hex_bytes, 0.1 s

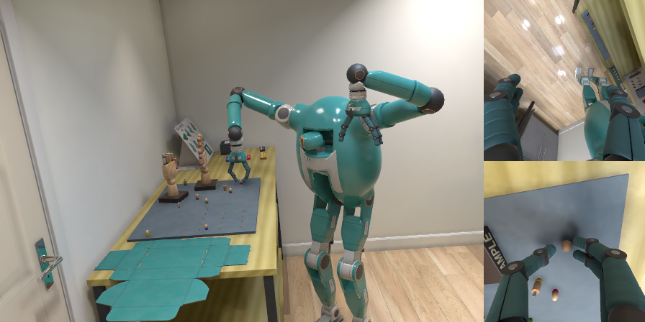R -81 667 2152, 0 100 1, 99 1 -16, 26, tips 0 -22 146, 12 21 147, -12 21 147. L 387 383 1559, 0 100 0, -73 0 69, 126, tips 0 75 145, 12 -74 147, -12 -74 147. Base. Camera 1560, -3 26 97, 99 11 0

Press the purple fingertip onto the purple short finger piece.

7FF80681A800800800CB9800800800800800800800800800800800800800800800000800800800800800800800800800800800800
